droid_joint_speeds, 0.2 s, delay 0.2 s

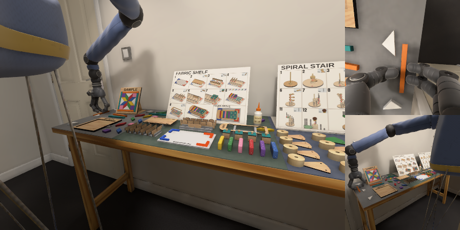R joints 86 2 -115 68 -65 5 93, 830 122 15, -1 0 -100, 40 92 0, 16, tips 0 -20 159, 15 19 160, -15 19 160. Torso joints 787. Camera -227 -426 254, 96 4 -26, 2 -100 -5

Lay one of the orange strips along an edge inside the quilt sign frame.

[0.00, 0.00, 0.00, 0.00, 0.00, 0.00, 0.00, 0.89, 0.000, 0.000, 0.000, 0.000, 0.000, 0.000, 0.000, 0.000, 0.000, 0.000]
